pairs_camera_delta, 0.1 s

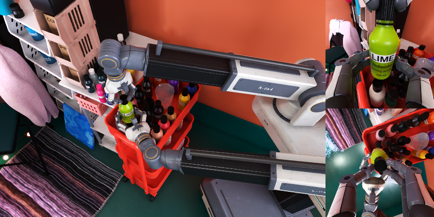R -146 -38 897, 1 47 88, 75 -58 30, 17, tips 0 -17 144, 12 20 146, -12 14 145. L -147 21 977, -48 -60 64, 87 -41 27, 47, tips 0 37 145, 12 -26 147, -12 -26 146. Camera 1763, 0 -55 -83

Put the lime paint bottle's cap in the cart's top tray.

R: position x=+2 y=-2 z=+0 rotation rx=+0.5 ry=-15.3 rz=-22.2 grip=-15 thumb thumb_x=+0 thumb_y=+30 thumb_z=-16 index index_x=+0 index_y=-27 index_z=-12 middle middle_x=+0 middle_y=-20 middle_z=-9 | L: position x=+0 y=+0 z=+0 rotation rx=+0.1 ry=+0.2 rz=+0.3 grip=-15 thumb thumb_x=+0 thumb_y=-34 thumb_z=-12 index index_x=+0 index_y=+26 index_z=-9 middle middle_x=+0 middle_y=+26 middle_z=-9
